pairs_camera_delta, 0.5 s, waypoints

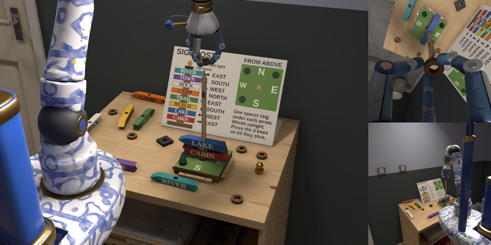R 54 -178 1340, 4 84 55, 37 -52 77, 29, tips 0 -19 143, 22 9 145, -22 9 145. Base. Camera 1666, -2 -86 -51

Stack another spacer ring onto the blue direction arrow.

position x=+4 y=+170 z=+100 rotation rx=+20.7 ry=+3.6 rz=-7.1 grip=-15 thumb thumb_x=+0 thumb_y=+0 thumb_z=+0 index index_x=-10 index_y=-2 index_z=-3 middle middle_x=+10 middle_y=-2 middle_z=-3 | base forward=+0 left=+0 turn_left=+0.0
